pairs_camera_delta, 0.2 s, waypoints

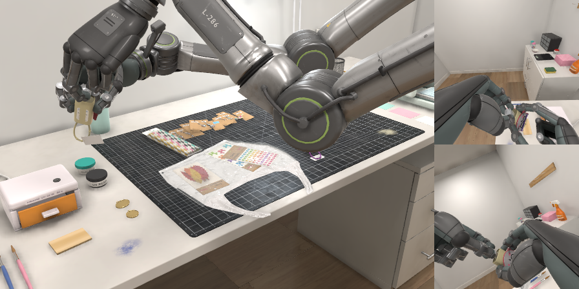R -246 -76 808, -8 74 -67, -98 -19 -10, 28, tips 19 29 148, 28 74 149, 8 75 149, -12 51 67, -26 50 61. L -228 -100 771, -30 65 70, 59 -45 67, 8, tips 19 -42 148, 28 -68 149, 8 -67 149, -12 -51 67, -26 -49 61. Camera 611, -2 -90 -44

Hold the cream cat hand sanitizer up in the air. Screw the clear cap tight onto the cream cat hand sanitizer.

R: position x=+0 y=+0 z=+0 grip=-15 thumb thumb_x=+1 thumb_y=+21 thumb_z=-5 index index_x=-2 index_y=-8 index_z=-3 middle middle_x=-1 middle_y=-12 middle_z=-5 ring ring_x=+0 ring_y=+0 ring_z=+0 little little_x=+1 little_y=-1 little_z=+1 | L: position x=-1 y=+4 z=+4 rotation rx=+0.5 ry=+0.3 rz=+0.4 grip=-8 thumb thumb_x=+3 thumb_y=-19 thumb_z=-7 index index_x=-3 index_y=+12 index_z=-5 middle middle_x=+0 middle_y=+9 middle_z=-4 ring ring_x=+0 ring_y=+0 ring_z=+0 little little_x=+1 little_y=+1 little_z=+1
